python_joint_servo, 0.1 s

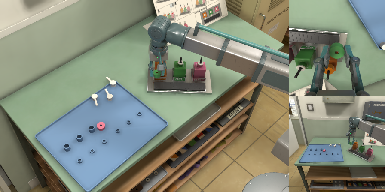R joints -23 94 110 110 0 -94 60, 674 267 127, 0 0 -100, 60 80 0, 31. Torso joints 612. Base. Camera -8 992 1184, 46 -44 -77, -68 -73 1
arm.servo_j([-0.403, 1.647, 0.110, 0.110, 0.002, -1.644, 1.046])
arm.gripper.move(0.031)
torso.move(0.612)
base.move(0.000, 0.000, 0.000)

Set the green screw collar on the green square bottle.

arm.servo_j([-0.325, 1.684, 0.099, 0.099, 0.003, -1.681, 0.754])
arm.gripper.move(0.021)
